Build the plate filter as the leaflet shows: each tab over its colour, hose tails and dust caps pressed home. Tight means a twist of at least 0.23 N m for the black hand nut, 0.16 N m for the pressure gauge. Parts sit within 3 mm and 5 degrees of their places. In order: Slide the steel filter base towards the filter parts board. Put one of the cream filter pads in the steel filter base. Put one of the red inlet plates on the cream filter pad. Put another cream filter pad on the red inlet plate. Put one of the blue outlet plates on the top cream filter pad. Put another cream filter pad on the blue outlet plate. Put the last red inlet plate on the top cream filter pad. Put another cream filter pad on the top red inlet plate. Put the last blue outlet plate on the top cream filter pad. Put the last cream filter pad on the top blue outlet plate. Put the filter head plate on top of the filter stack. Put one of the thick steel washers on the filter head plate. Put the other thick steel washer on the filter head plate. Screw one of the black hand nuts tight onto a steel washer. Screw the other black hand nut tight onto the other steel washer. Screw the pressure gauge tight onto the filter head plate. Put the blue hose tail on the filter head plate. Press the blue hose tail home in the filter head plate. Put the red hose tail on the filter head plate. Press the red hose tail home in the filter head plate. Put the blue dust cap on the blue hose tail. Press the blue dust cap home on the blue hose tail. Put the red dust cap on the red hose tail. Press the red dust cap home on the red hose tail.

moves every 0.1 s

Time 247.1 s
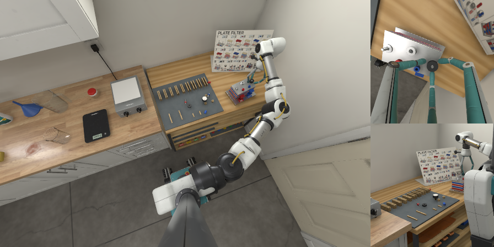C569 R619715417500600499591500542039t500474700i522513700m478513699e606658326

R499498498501423500500
R499498498500423500500
R499499498500423500500
R499499498500423500500e495498506
R499499498500422500500
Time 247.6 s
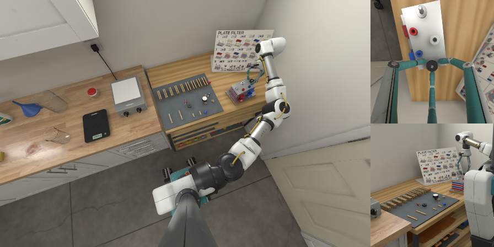C569 R619715417500600500511500599039t500474700i522513700m478513699e607657326

R499498497500422500500
R499498497500422500500
R499498498500423500500
R499498498500423500500e496498504
R499498498500423500500
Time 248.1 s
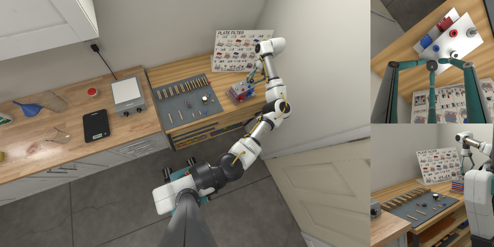C569 R619716417500600499420500561039t500474700i522513700m478513699e607657326

R499498498500423500500
R499498498500423500500
R499499498500423500500
R499499498501423500500
R499498498501422500500e499498501
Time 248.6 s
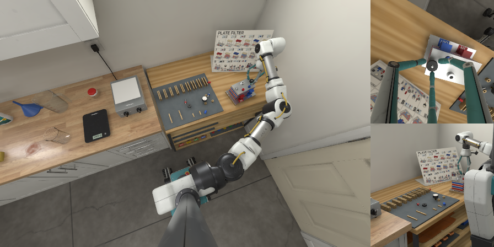C569 R619716417500600500407500463039t500474700i522513700m478513699e607657326

R499498497501422500500
R499498497500422500500
R499498498500427500500
R499498498500446500500
R499498498500468500500
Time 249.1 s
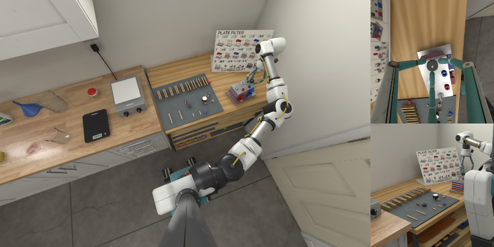C569 R619715417500600500472500404039t500474700i522513700m478513699e607656325

hold
hold
hold
hold
R499498498500503500500t500503500i497498500m502499500
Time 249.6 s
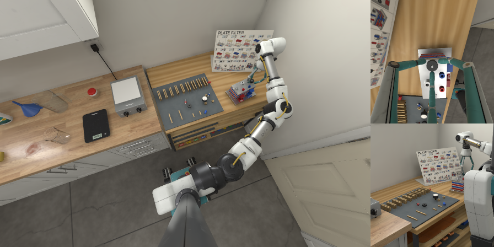C569 R619715417500600500491500400039t500474700i522513700m478513699e607656325

R499498498500508500500t500505500i495497500m504498500
R499498498500522500500t500505500m504498500
R499499498500537500500t500505500i495497500m504498500
R499499498500553500500t500505500i499500500m504498500e496499502
R498499498500563500500t500502499i497499499m502498499
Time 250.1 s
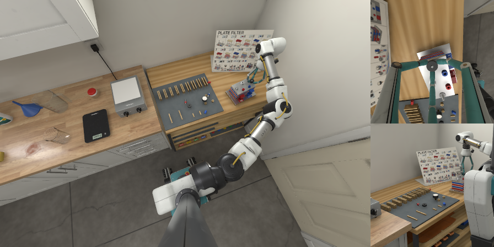C569 R619715417500600500460500408028t500480700i518510700m483511700e607656325

R499498498500569500500t500506498i491496497m506494498
R499498498500571500500t500510497i486492495m511491496
R499498498500572499500t500510497
R499498498500573499500
R499498498500573499500i488493496m510491496
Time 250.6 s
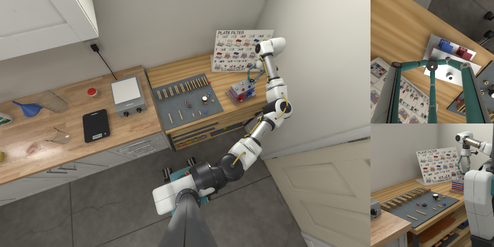C569 R619715417500600500403500477026t500481699i517510699m484511699e607656325

R499498498500573500500e495500503
R499498497500573500500
R499498497500573500500
R499498497500573500500
R499498498500573500500
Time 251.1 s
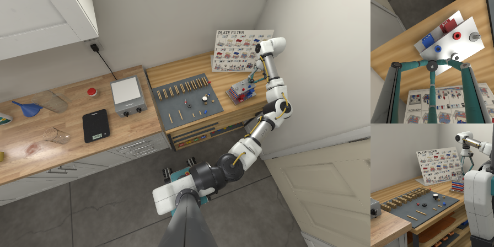C569 R619715417500600499426501568025t500481699i516510699m484510699e607656325

R499498498500573500500
R499498498500573500500e494501504
R499498497500573500500
R498498497500573500500i489492496m509490496
R498498497500573500500
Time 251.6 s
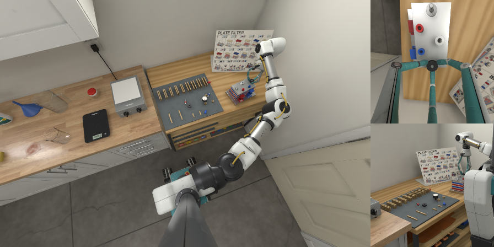C569 R619716417500600499515501599025t500481699i516510699m484510699e606657326

R498498498500573500500
R498498498500573500500t500511497i487490495m512489495e495502504
R498498498500573500500t500513496i485489494m514488494
R498498497500573500500t500511497i487490495m512489495
R498498497500573500500t500509497i490492496m509490496
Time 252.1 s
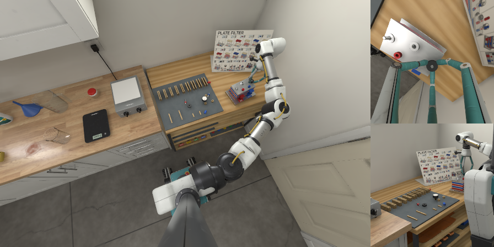C569 R619716417499600500590501544025t500481699i516509699m484510699e606658326

R498498497500573499500e497500503
R498498498500573499500t500510496i488490495m511489495
R498498498500573500500t500512496i486489494m513488494
R498498498500573500500t500514496i484489494m514487494
R498498498501573500500
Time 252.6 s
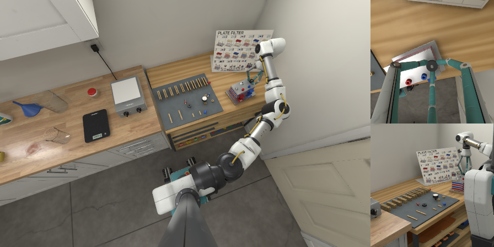C569 R619716417500600500587500450025t500481699i517509699m484510699e606659326

R498498498500569500500
R498498498500551500500
R498498498500530500500
hold
hold
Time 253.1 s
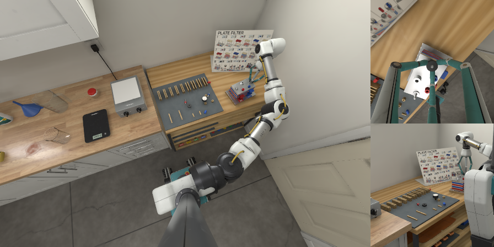C569 R619716417500600500540500409025t500481699i517509699m484510699e606660326

hold
hold
R499497498500494500500t500510497i488491496m510490496
R499498498500485500500t500503499i496497499m503496499e496497504
R498498498500471500500t500499500i501500500m500501500
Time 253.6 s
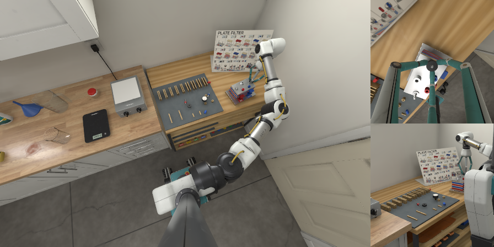C569 R619716417500600500544500410026t500480699i517510699m484510699e606659326

R498498498501458500500t500499500i501500500m499501500
R499498498501444500500t500498500i502500500m499501500
R499498498501434500500t500498500i502499500m498501500
R499498498500427500500t500497500i503500499m497502500
R499498498500424500500m497502500e495497505
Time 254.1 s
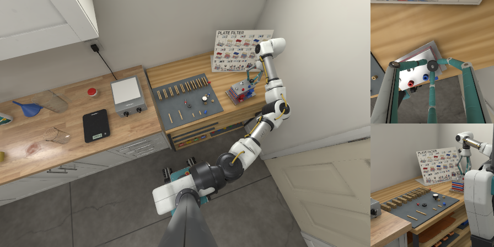C569 R619716417500600500592500461033t500477699i520511700m481512699e607659325

R500498498500423500500t500498500i502502500
R500498498500423500500m498501500
R499499497500423500500t500499500
R499499498500423500500m499500500
R498499498500422500500
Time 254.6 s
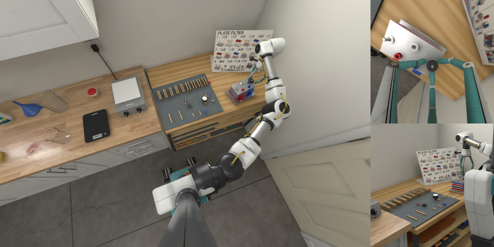C569 R619716417500600500581500559038t500475699i522513699m478513699e607658326

R499498498500422500500e495498506
R499498498500422500500
R499498498500423500500
R499498498500423500500
R499498498500423500500
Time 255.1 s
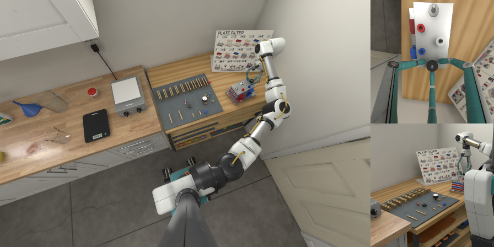C569 R619716417500600500491500600038t500475699i522513699m478513699e607657326

R499498498500422500500e496498504
R499498498500422500500
R499498498500422500500
R499498497500423500500
R499498498500423500500
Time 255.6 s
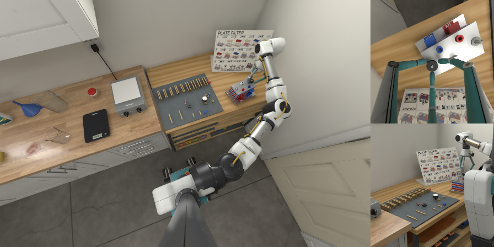C569 R619716417500600500410500543038t500475699i522513699m478513699e607657326

R499499497500423500500
R499498498500422500500e496498504
R499499498500422500500
R499498498501422500500
R499499497500423500500
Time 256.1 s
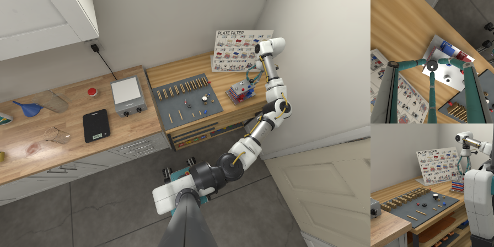C569 R619716417500600500411500454038t500475699i522513699m478513699e607656325

R499498498500423500500
R499498498500427500500
R498498498500445500500e497497502
hold
hold
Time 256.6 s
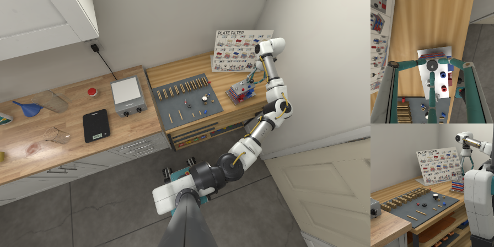C569 R619716417500600500487500401038t500475699i522513699m478513699e607656325

hold
hold
hold
R499498498500502500500t500502500i498499500m502499500
R499498498500508500500t500507500i496498500m504498500
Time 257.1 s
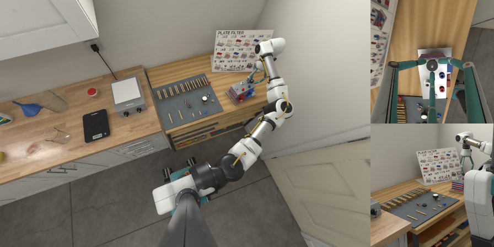C569 R619716417500600500490500400037t500475699i522513699m478513699e608655325

R499498498500522500500t500504500i496498500m504498500
R499499498500537500500t500504500i496498500m504498500
R499499498500552500500t500499500i496497500m504497500
R499499498500562500500i500499500
R499499498500568500500t500508498i490495497m509494497
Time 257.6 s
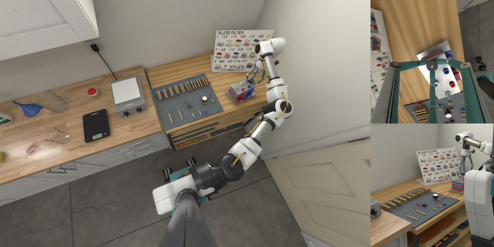C569 R619716417500600500445500416029t500478699i518509700m483510700e607656325

R499498498500571500500t500518494i480490492m518489492
R499498498500572500500t500523492i471486488m525484489
R499498498500573500500t500515495i480492493m516488493e495500504
R498498497500573499500
R498497498500573499500m516487493
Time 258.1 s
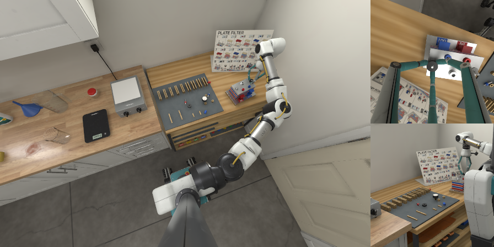C569 R619716417500600500400500496025t500481698i517508699m484510699e607656325

R498498498500572500500t500514496
R498498498500572500500
R499498498500572500500
R499498498500571500500e495500504
R499498498500562500500
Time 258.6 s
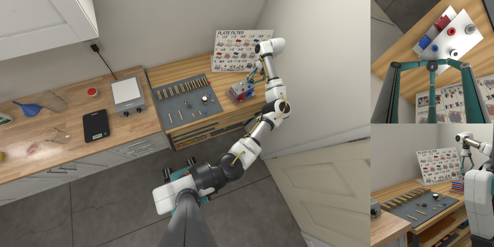C569 R619716417500600499440500580025t500481698i517508699m484510699e606657326

R499497498500552500500
R499498498500544500500
R499498498500540500500i480493493m517487493
R499498498500538499500
R499498498500538499500
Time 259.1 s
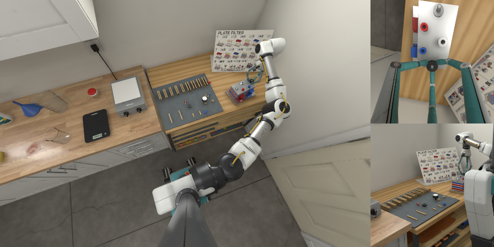C569 R619716417500600499498501600025t500481698i516509699m484510699e606657326

R499498498500538500500
R499498498501538500500
R499498497501537500500
R499498497500537500500
R499498498500537500500i480494493m516486493e496497503
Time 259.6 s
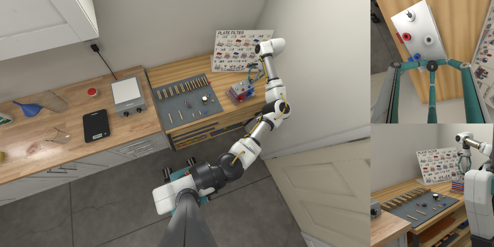C569 R619716417500600500546500589025t500481698i517509699m484510699e607658325

R499498498500537500500
R499497498500537500500
R499498497500538500500
R499498497500538500500
R499498497500538500500t500516495i478492492m520484491
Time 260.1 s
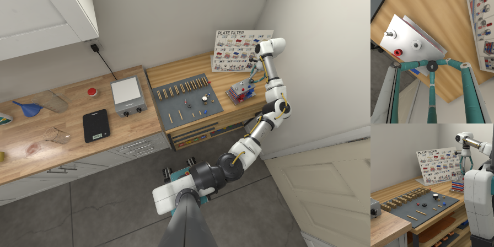C569 R619716417500600500580500560025t500481698i516509699m484510699e607657325

R499498497500537500500t500518494i475490490m522483489
R499498498500537500500t500520494i472489489m525481488
R499497498500537500500t500520493
R499497498500538500500m524480488
R499498497500538500500
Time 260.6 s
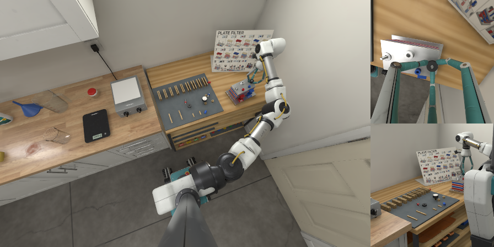C569 R619716417500600500599500514024t500482698i517508699m484510699e606658326

R499498497500538500500
R499498497500538500500i471491488
R499497498500538500500
R499497498500538500500i470492488m522479488
R499497497500536499500e496500503
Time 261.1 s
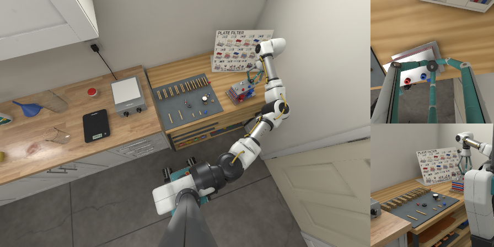C569 R619716417499600500592501460024t500482698i517507699m485511699e606659326

R498497497500530499500t500519494i469494489m522477488
R498497497500523500500
R499497497501518500500
R499497497501515500500i468496489m521475488
R498498497500513500500
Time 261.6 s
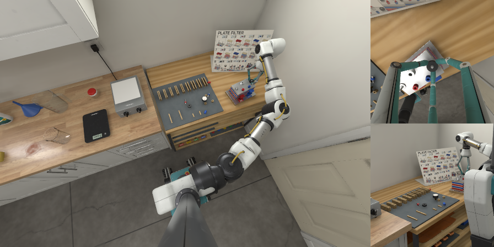C569 R619717417500600500575500433024t500482698i517506699m486512699e607659325

R498498497500513500500i467497488m520474488
R498498497500513500500
R498497497500513500500i467498488m520473488
R498497497500513500500
R498497497500513500500i467499488m520473487
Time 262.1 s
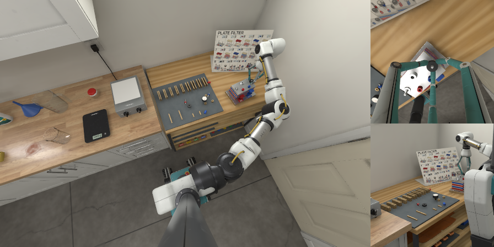C569 R619717417500600500563500422024t500482698i517507699m485511699e606659325

R498497497500513500500
R498497497500513500500i466500489m519472488
hold
R498497497500506500500
Ri466501488m519471487
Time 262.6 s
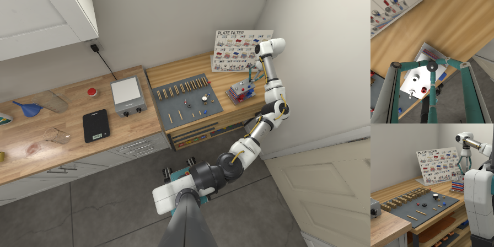C569 R619717417500600500552500414024t500482698i517507699m485511699e606659325

R499498497500500500500
R498498497500499500500
hold
hold
hold
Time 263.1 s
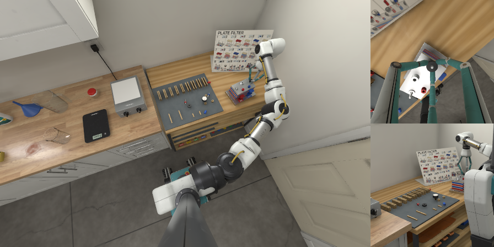C569 R619717417500600500552500415024t500482698i517507699m484510699e606659325

Rt500513496i477498493m515481492
Rt500504499i493500498m504494498
Rt500499500i500501500m499500500
Rt500499500i501501500m498500500
Rt500498500i500502500m498500500
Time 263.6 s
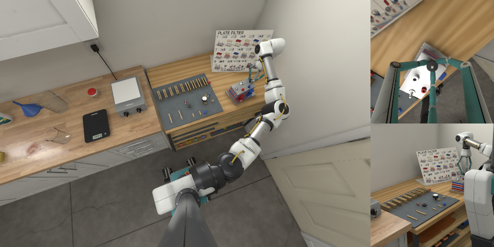C569 R619716417500600500552500415028t500480698i519507699m484512699e606659325

Rt500498500i500502500m498501500
Rt500494500i505505500m494503500
R499498498t500492501i508508500m492504501
Ri506506500m494503500
Ri502503500
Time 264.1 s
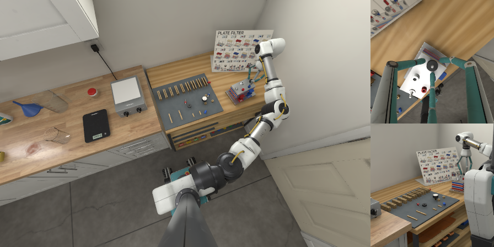C569 R619716417500600500552500415045t500472699i526514699m476515700e606659326

R499497498t500498500m498500500
R499493498t500499500m499500500
R497487497500497500500
R491477495500487500500
R481470492500475500500
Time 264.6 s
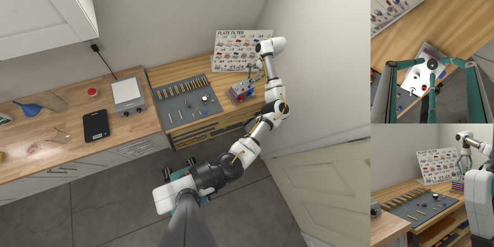C569 R618714417500600500555500416048t500470699i527516699m474515699e606659326

R468469487501459500500
R455474483501446500500
R444482479500436500500
R437490477500431500500
R433495476499429500500e506501493
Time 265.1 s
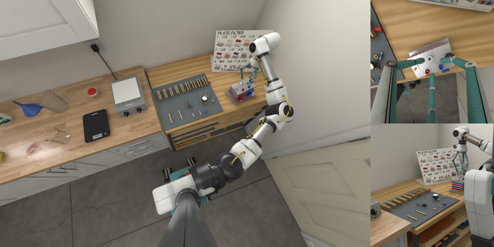C569 R602705412501600501595500470049t500470699i527516699m474515699e610658322

R431499475499429500500e504499496
R429500474499429501500
R428503474499429501500
R426505473499428501500
R425506473499428500500
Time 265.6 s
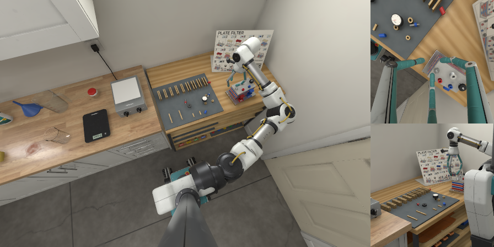C569 R578705404500600501585499553049t500470699i527516699m474515699e611658321

R425507473499428500500
R424507473499428500500
R425508473499428501500e483506517
R424508473499428501500e480506519
R425508473499429501500e476507521
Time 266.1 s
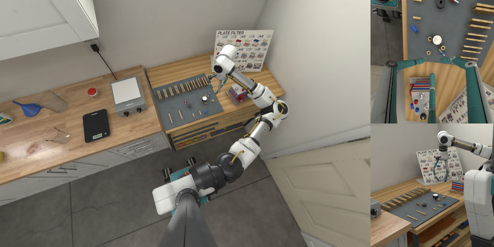C569 R546709393501600500495500600049t500470699i527516699m474515699e606660327

R424509473499430501500e471508524
R425512473500433501500e469510524
R426517474500438500500e467512524
R430523475500446500500
R436526477500455500500
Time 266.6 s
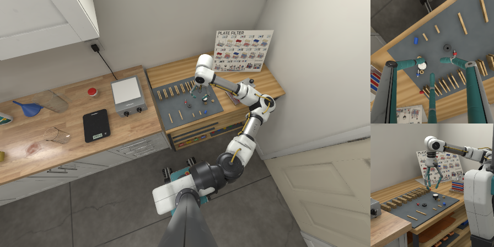C569 R518715383501600500420500560049t500470699i527516699m474515699e593664337

R449524481500467501500
R463518485500478501500
R479510491500488501500
hold
R496501497
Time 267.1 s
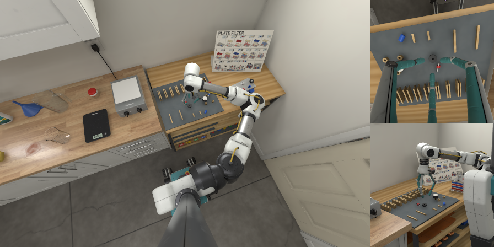C569 R504722378500600500405500532049t500470699i527516699m474515699e586669341

hold
hold
hold
hold
R499506499t500501500i499499500m501499500
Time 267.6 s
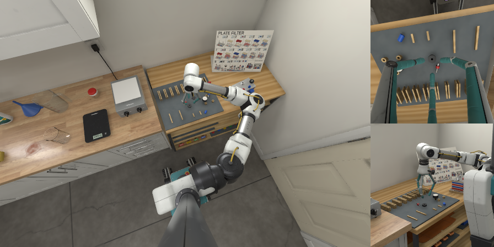C569 R504722378500600500405500532049t500470699i527516699m474515699e586669341

R499515499t500505499i494496499m506496499
R498529499t500501500i499499500m501499500
R498539500
R498540499
R498535499
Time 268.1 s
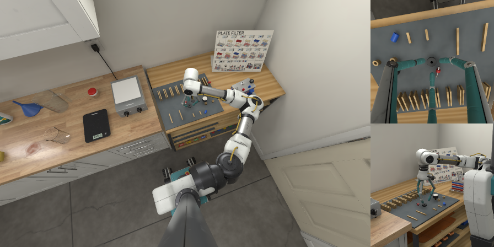C569 R503733378500600500405500532045t500471699i525514699m475514699e586673340

R499525499
R499515499
R500507499
hold
hold
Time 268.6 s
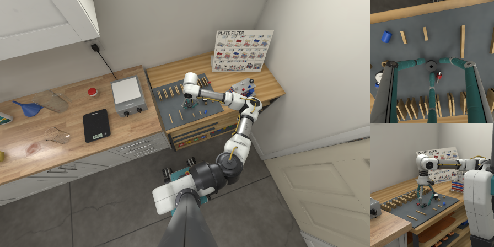C569 R503740378500600500405500532045t500471699i525514699m475514699e586676339

hold
hold
Rt500505500i495498500m504498500
Rt500511500i491495500m509495500
Rt500511500i490494500m510494500
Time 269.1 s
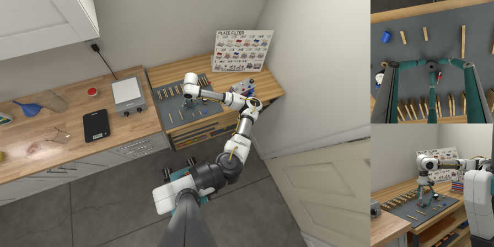C569 R503740378500600500405500532035t500477699i521512699m479512699e586676339

Rt500504499i495497499m505497499
Rt500508497i489494496m511494496
Rt500513495i483491493m517490493
R499496499
R499492499m517490494
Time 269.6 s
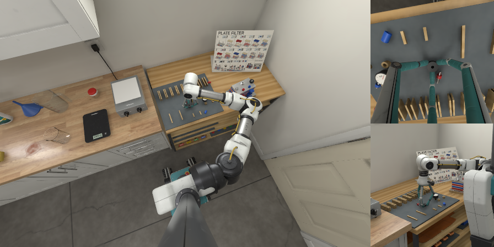C569 R503740378500600500405500532025t500482698i516509699m483510699e586676339

R500480499501499500500t500511497
R502464499500497500500
R509450501500493500500e505477502
R518440504500488499500e511473499
R531441507500480499500e519471494
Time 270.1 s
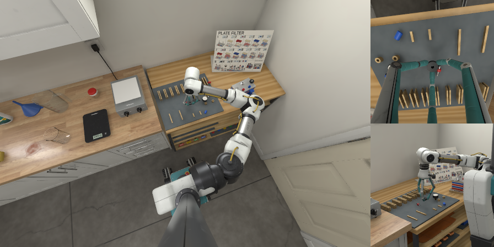C569 R505729379500600500404500528025t500482698i516509699m483510699e587670340

R545448511500473500500
R558457514500466500500
R568465517500461500500
R574470519500458500500
R576473519500457499500
